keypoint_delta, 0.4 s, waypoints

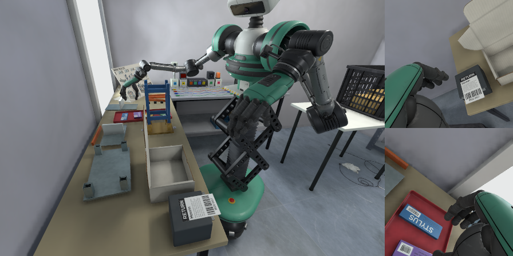R -377 369 1059, -1 100 0, -97 -1 -25, 49, tips 15 15 124, 21 79 126, 4 79 125, -12 80 122, -28 82 109. L 155 199 393, 0 100 0, 92 0 40, 96, tips 15 12 123, 21 -106 124, 4 -106 125, -13 -107 122, -28 -104 102. Base. Camera 501, 2 47 88, 100 -4 0

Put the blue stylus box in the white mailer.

R456554476501500500492498500t500500500i500500500m500500500r500500500 L500500500500500500500500501 B500500500
